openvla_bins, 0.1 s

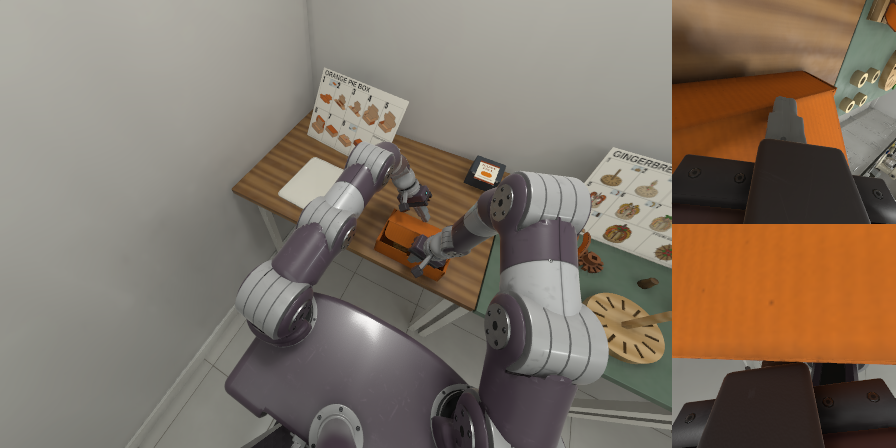R 248 108 823, -18 30 94, 82 57 -3, 0. L 313 -24 893, 56 67 48, 66 -2 -75, 0. Base. Camera 839, 0 -54 -84

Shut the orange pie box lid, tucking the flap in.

128 128 128 127 127 127 0 127 127 119 128 128 128 0 128 128 128
